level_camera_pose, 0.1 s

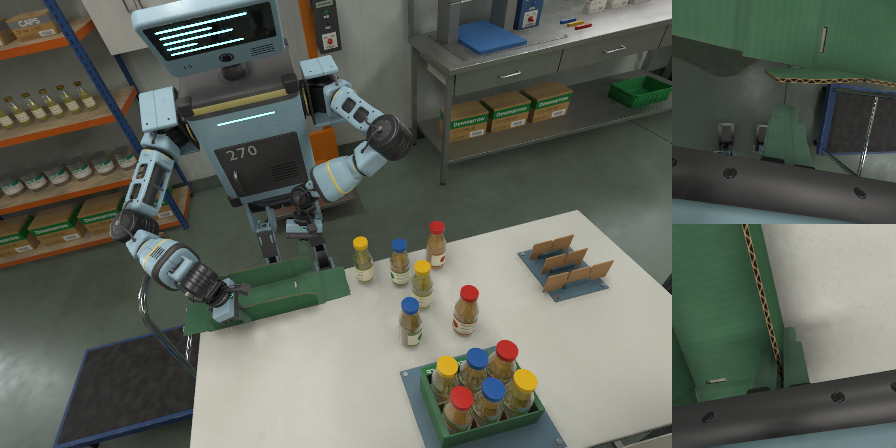R -386 850 564, 25 97 8, 19 4 -98, 2. L -234 851 774, -19 91 -36, -97 -24 -10, 0. Base. Camera 878, -10 68 73, 99 15 0
R403713391525597508519504402002 L441713444481591464403476490000 B500500500

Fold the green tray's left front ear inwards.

R403713391525597508519503402000 L443713441
